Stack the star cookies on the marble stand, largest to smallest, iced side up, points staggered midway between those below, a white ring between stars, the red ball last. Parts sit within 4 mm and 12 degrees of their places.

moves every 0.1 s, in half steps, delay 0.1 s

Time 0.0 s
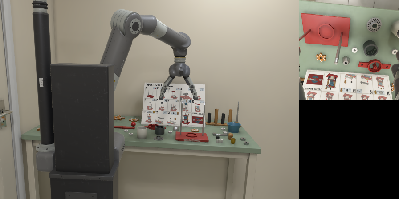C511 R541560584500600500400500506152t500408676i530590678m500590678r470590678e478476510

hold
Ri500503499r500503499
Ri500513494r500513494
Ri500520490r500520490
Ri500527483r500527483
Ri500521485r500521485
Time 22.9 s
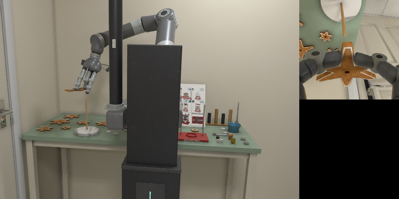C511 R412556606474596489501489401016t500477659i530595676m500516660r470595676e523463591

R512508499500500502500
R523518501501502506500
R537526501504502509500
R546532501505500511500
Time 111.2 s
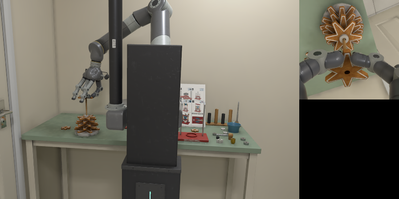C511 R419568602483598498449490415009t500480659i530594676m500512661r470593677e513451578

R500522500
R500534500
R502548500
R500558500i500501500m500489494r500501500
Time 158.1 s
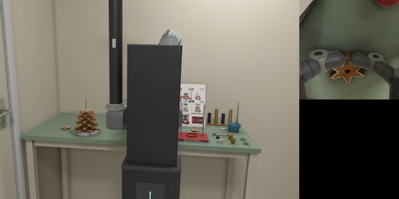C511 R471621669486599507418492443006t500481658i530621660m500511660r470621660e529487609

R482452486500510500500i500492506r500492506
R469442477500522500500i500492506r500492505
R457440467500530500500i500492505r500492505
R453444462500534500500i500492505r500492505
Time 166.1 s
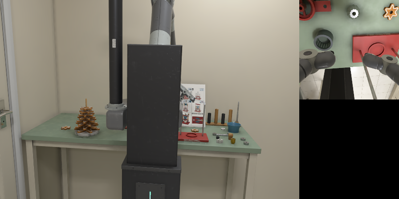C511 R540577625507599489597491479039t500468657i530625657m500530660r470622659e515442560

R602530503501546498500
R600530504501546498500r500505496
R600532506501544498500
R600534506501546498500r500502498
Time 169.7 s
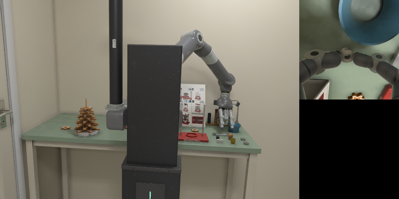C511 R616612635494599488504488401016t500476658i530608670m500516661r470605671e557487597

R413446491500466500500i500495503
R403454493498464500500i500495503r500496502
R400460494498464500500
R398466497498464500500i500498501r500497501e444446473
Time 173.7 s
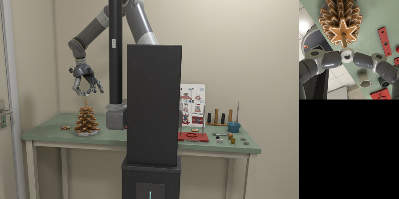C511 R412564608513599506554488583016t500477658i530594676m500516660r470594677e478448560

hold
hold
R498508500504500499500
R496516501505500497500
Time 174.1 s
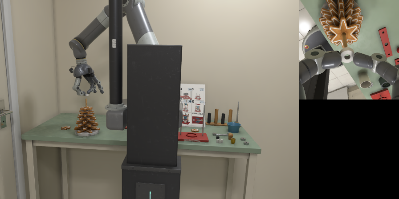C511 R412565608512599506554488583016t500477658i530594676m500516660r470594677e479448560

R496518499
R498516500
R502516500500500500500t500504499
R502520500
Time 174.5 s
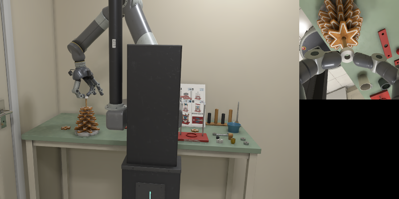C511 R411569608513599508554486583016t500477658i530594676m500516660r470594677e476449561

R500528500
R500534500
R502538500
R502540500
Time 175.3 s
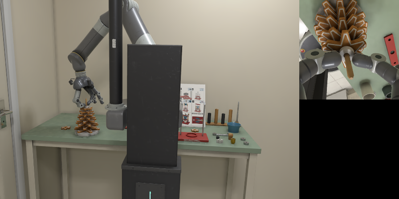C511 R411582608513599508554486583015t500477658i530594676m500515660r470594677e472453566

R500502500
hold
Rt500503499m500494497
R500500500t500501500m500498499
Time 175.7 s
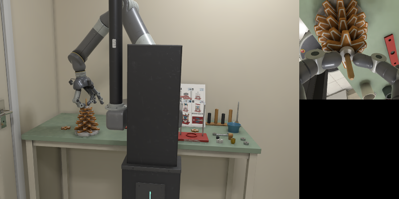C511 R411582608513599508554486583015t500477658i530594676m500515660r470594677e472453566

R499498502t500499500m500501500
R489494507t500498500m500502500
R475492515t500496500m500504500
R455498526t500491500i500512495m500511500r500511494
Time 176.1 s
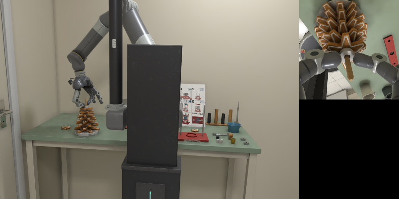C511 R410581609513599508554486583017t500476658i530594676m500517660r470594677e471454566

R438510534t500486503i500520489m500517500r500519490
R426534535500492502500t500490500r500523486
R423556531501484504500i500516489r500515489
R429572528501480506500i500513491r500509493
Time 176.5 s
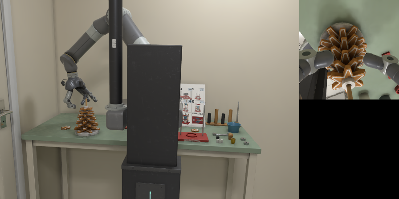C511 R395586616513599508551487585045t500464659i530612666m500533660r470615665e463462572

R434580527502478508500r500507494
R440584523500478508500i500505496r500505496e464570538
R446584522500478508500r500502498e470572536
R457576519500480508500r500503497
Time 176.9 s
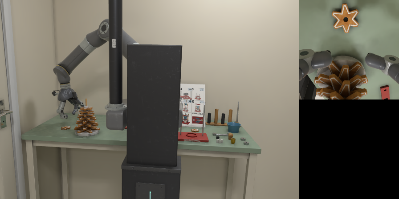C511 R381603622508599509537489592048t500463658i530624658m500534660r470622659e452478580

R467564515502484508500
R480548509r500503497
R489536505
R496518501
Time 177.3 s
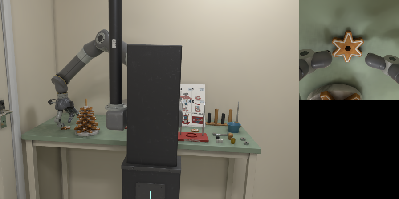C511 R375617624504599510529489595048t500463658i530625657m500534660r470622659e446491584

Rr500504496
R500498500
hold
R500502500
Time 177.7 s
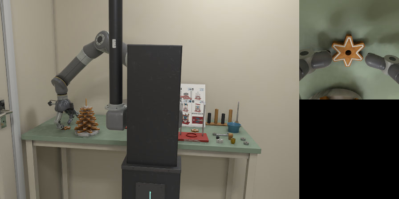C511 R374618625503599511529489595048t500463658i530625657m500534660r470622659e446492584

R502506500
R502512500
R500514500
R500510500
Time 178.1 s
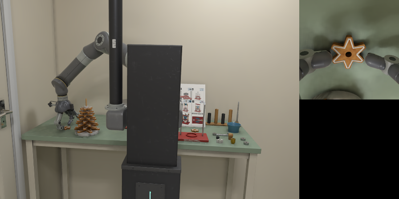C511 R374620624503599510529489595048t500463658i530625657m500534660r470622659e445493585

R500504500
hold
hold
Rt500504500m500496500r500503498
Rt500512500m500489500
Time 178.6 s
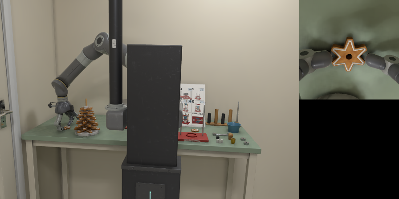C511 R374621624503599510529489595048t500463658i530625657m500534660r470622659e445494585

Rm500488500
Rt500506500m500494500
Rt500501498m500496497
Rt500502497i500497502m500493495r500496504
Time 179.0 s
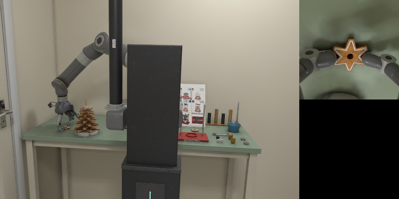C511 R374621624503599511529489595037t500469660i530625657m500530662r470624657e445494585

R500500500t500504497i500492506m500491495r500493506
R502486500i500493506r500493506
R505472497498498500500i500492506m500492497r500492506
R511452495i500492506r500492506
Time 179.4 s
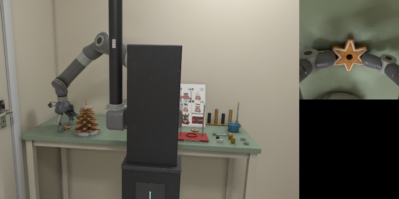C511 R374620624503599510529489595038t500468658i530618662m500529660r470619662e445493585

R518436491500498500500i500492506r500492506
R524418490500492500500i500492505r500492505
R532412486498486499500i500492505r500492505
R536408487498484499500i500493504r500493504e551434489
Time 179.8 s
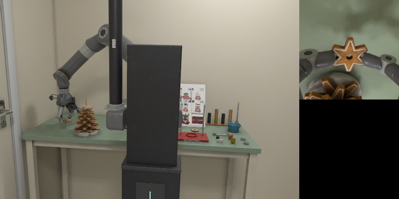C511 R378606623502599510525490596038t500468658i530609669m500529660r470609669e451482582

R538408488498482499500i500493504r500493504
R542410487498482499500
R546412485498484499500i500496502r500495502
R549416480498484499500
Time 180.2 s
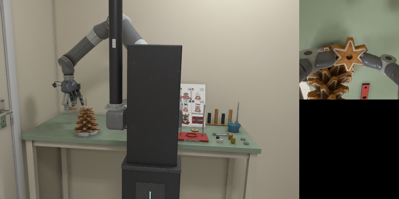C511 R386586620500600510512490599038t500468658i530600674m500529660r470601674e463467578

R552420477498484499500i500498501r500497501
R558430469498486499500i500498501r500497501
R564446466498490499500
R561470464498494499500
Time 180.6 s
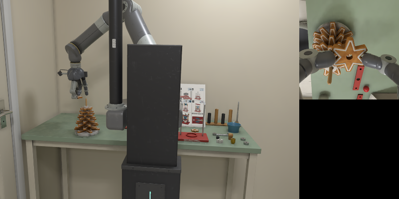C511 R398569615499600509500491600038t500468658i530598675m500529660r470597675e477453570

R556490468
R542502477
R528506487
R515506492
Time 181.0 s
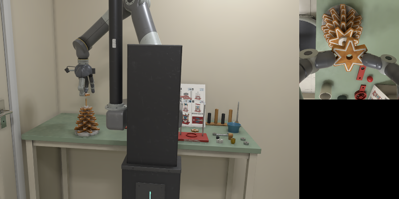C511 R410565608499600509498491600038t500468658i530597676m500529660r470595676e485446562

hold
R500500500500500498500
hold
hold
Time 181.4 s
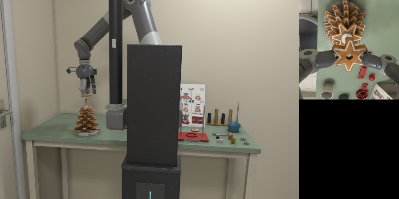C511 R411566607500600508498492600038t500468658i530597676m500529660r470595676e486445561

R500508500
R500516500502500500500
R500520500
R500520500
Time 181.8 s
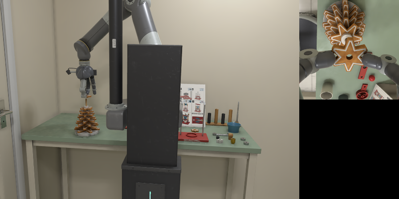C511 R411567607500600509498491600038t500468658i530597676m500529660r470595676e485446562

R500520500
R502524500
R502534500
R500540500
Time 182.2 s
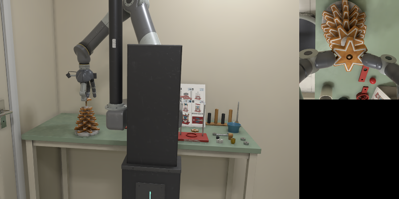C511 R411572607500600509498491600038t500468658i530597676m500529660r470595676e484447564

R500536500
R500526500
R500512500
hold
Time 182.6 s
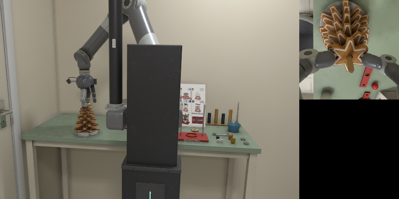C511 R411580607500600509498491600038t500468658i530597676m500529660r470595676e481450567

hold
Rt500504498i500499500m500494498
R502498500t500501499m500498499
Rt500499500i500501500m500501500
R500496500t500498500i500501500m500502500
R502486500t500496500m500504500
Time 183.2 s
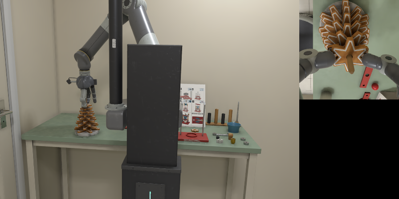C511 R411580607500600509498491600038t500467658i530597676m500529660r470595676e481450567

R506472500t500495500i500506497m500505500r500507497
R519454501t500497500i500515491r500516491
R534438506i500520487r500517490
R550426510500500500500i500518487r500516490
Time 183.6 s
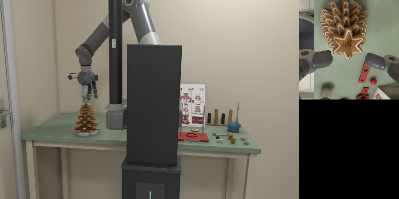C511 R414572607500600509497491600047t500464658i530607670m500534660r470605671e484447564

R559422512i500512490r500512491
R563422513i500507494r500511492
R561424514i500504496
R552434512i500503498
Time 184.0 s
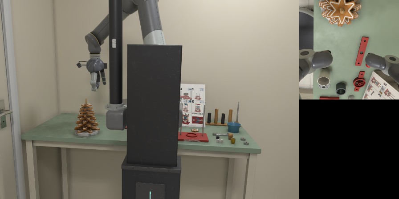C511 R427555610499600510497490599048t500463658i530622659m500534660r470623659e495440552

R544444510r500501499
R532460506
R521474503
R511486501r500502498
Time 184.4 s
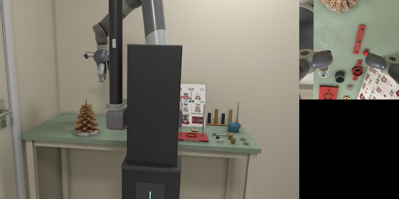C511 R436544612499600510497490600048t500463658i530625657m500534660r470623658e501437542

hold
R500500502
hold
hold
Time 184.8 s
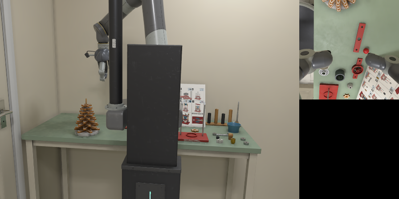C511 R436543612500600509497491600048t500463658i530625657m500534660r470623659e501437541

B500500497
B500500490
B500500483
R502500500 B500500477
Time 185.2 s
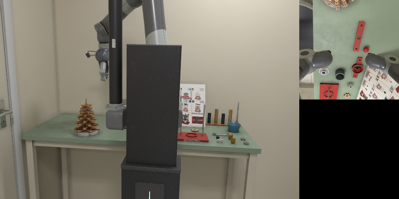C511 R438543613500600509499491600048t500463658i530625657m500534660r470623659e502437541

R502500500 B500500470
B500500464
R502500501 B500500458
B500500452
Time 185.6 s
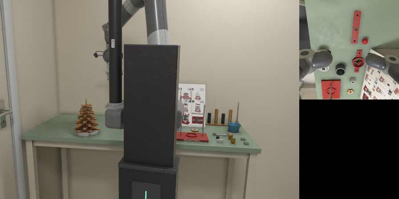C511 R449543620501600509509491599048t500463658i530625657m500534660r470623659e504437542

B500500446
B500500442
B500500438
B500500433
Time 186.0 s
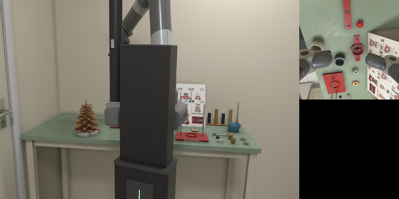C511 R469543628503600509526491596048t500463658i530625657m500534660r470623659e510437542

R502498500 B500500429
B500500425
R502500500 B500500423
B500500421
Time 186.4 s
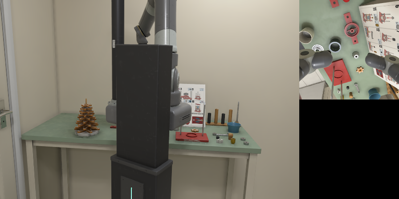C511 R497543634505600508546491588048t500463658i530625657m500534660r470623659e517437541

B500500419
B500500418
B500500417
B500500417
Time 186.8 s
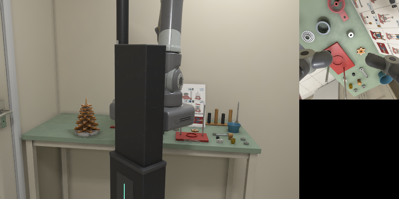C511 R528543633506600507567491574048t500463658i530625657m500534660r470623659e524437538

B500500418
B500500419
B500500420
B500500422
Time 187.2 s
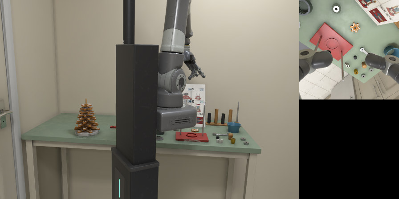C511 R559543625508600505583491554048t500463658i530625657m500534660r470623659e531437533

B500500425
B500500428
B500500432
B500500436
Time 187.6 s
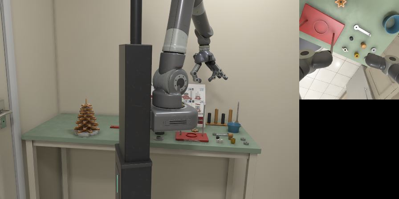C511 R584543610509600503594491534048t500463658i530625657m500534660r470623659e536437527

B500500440
B500500446
B500500451
R499500502 B500500457
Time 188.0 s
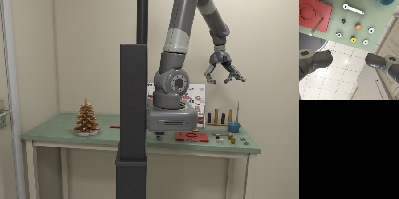C511 R601543595509600501598491517048t500463658i530625657m500534660r470623659e539437522

B500500462
B500500469
B500500475
B500500482
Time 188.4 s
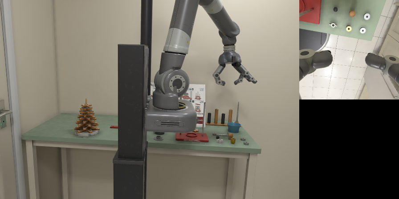C511 R609543585509600500599491506048t500463658i530625657m500534660r470623659e540437519

R498500500 B500500489
B501500495
B506500499
B517500501
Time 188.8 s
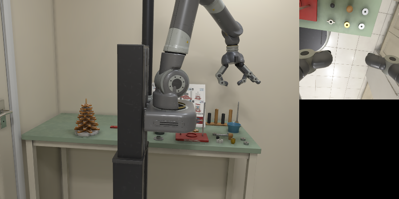C511 R612543582509600500600491503048t500463658i530625657m500534660r470623659e541437517

R504500499 B531500501
B543500501
B551500501
B557500501
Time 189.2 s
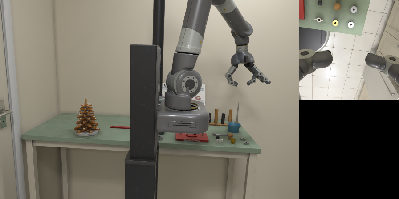C511 R627543581510600500599490503048t500463658i530625657m500534660r470623659e553437516

B561500501
B561500501
B557500500
B550500500
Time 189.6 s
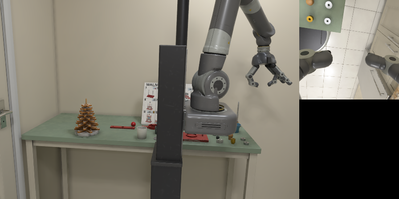C511 R653543578509600500600491503048t500463658i530625657m500534660r470623659e579437513

B541500501
B530500501
B517500500
B505500501
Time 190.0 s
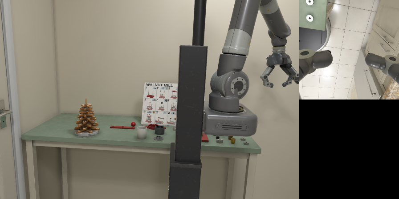C511 R670543577509600500600491503048t500463658i530625657m500534660r470623659e598437512

B500500506
B499500514
B500500523
R500500502 B500500531
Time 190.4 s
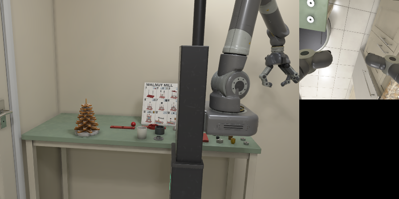C511 R667543580509600500599491506048t500463658i530625657m500534660r470623659e599437512

B500500539
B499500546
R498500500 B500500552
B500500558
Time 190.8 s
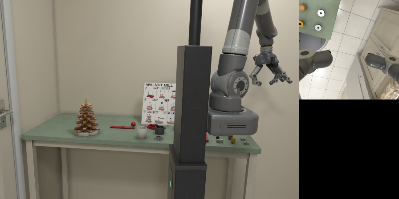C511 R657543592509600501598491519048t500463658i530625657m500534660r470623659e598437516

B500500563
B500500568
B500500572
R500500500 B500500576
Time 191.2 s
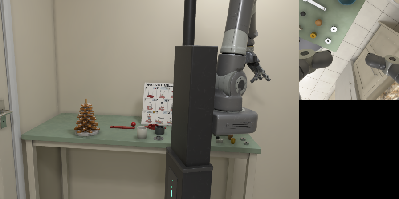C511 R637543608509600503592491538048t500463658i530625657m500534660r470623659e595437521

B500500579
B500500580
B500500580
B500500581
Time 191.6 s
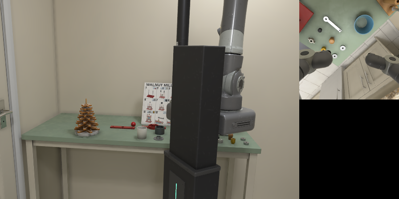C511 R610543622508600505580491559048t500463658i530625657m500534660r470623659e590437527

B500500581
B500500579
B500500577
R500500500 B500500574
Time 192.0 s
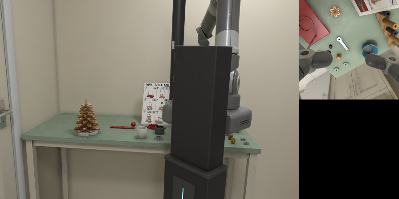C511 R579543629506600507563491577048t500463658i530625657m500534660r470623659e583437532

B500500570
B500500565
B500500560
B500500554
